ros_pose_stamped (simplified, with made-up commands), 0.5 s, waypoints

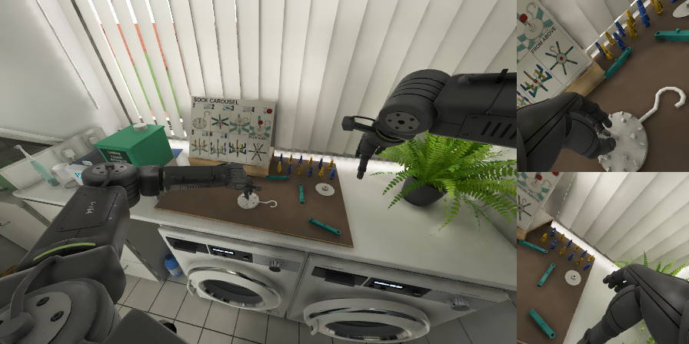R 565 -54 316, 0 0 -100, 100 0 0, 81, tips 13 -10 103, 18 89 104, 3 90 105, -11 90 102, -24 88 86. L 578 283 51, 0 -1 -100, -98 -22 0, 13, tips 13 -26 104, 20 -52 105, 5 -52 105, -8 -34 56, -18 -33 50. Base. Head 24 38. Camera 133 36 571, 72 32 -62, 41 -91 0
right_pose: {position: {x: 0.5649, y: -0.0545, z: 0.3155}, orientation: {x: -0.708, y: -0.706, z: 0.001, w: 0.000}}
right_gripper: {position: 0.0806}
right_thumb: {thumb_x: 0.0125, thumb_y: -0.0103, thumb_z: 0.1033}
right_index: {index_x: 0.0178, index_y: 0.0890, index_z: 0.1043}
right_middle: {middle_x: 0.0033, middle_y: 0.0896, middle_z: 0.1053}
right_ring: {ring_x: -0.0106, ring_y: 0.0899, ring_z: 0.1022}
right_little: {little_x: -0.0237, little_y: 0.0878, little_z: 0.0858}
left_pose: {position: {x: 0.5776, y: 0.2826, z: 0.0515}, orientation: {x: 0.781, y: -0.624, z: 0.002, w: 0.003}}
left_gripper: {position: 0.0134}
left_thumb: {thumb_x: 0.0127, thumb_y: -0.0258, thumb_z: 0.1043}
left_index: {index_x: 0.0202, index_y: -0.0517, index_z: 0.1055}
left_middle: {middle_x: 0.0053, middle_y: -0.0519, middle_z: 0.1052}
left_ring: {ring_x: -0.0084, ring_y: -0.0337, ring_z: 0.0556}
left_little: {little_x: -0.0182, little_y: -0.0329, little_z: 0.0503}
base: {forward: 0.0000, left: 0.0000, turn_left: 0.000}
head: {pan: 0.420, tilt: 0.666}

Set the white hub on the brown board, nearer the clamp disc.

right_pose: {position: {x: 0.5648, y: -0.0545, z: 0.3156}, orientation: {x: -0.708, y: -0.706, z: 0.000, w: 0.000}}
left_pose: {position: {x: 0.5776, y: 0.2827, z: 0.0504}, orientation: {x: 0.781, y: -0.624, z: 0.002, w: 0.002}}
left_gripper: {position: 0.0000}
left_thumb: {thumb_x: 0.0128, thumb_y: -0.0333, thumb_z: 0.1043}
left_index: {index_x: 0.0203, index_y: -0.0420, index_z: 0.1056}
left_middle: {middle_x: 0.0053, middle_y: -0.0421, middle_z: 0.1053}
left_little: {little_x: -0.0177, little_y: -0.0331, little_z: 0.0499}
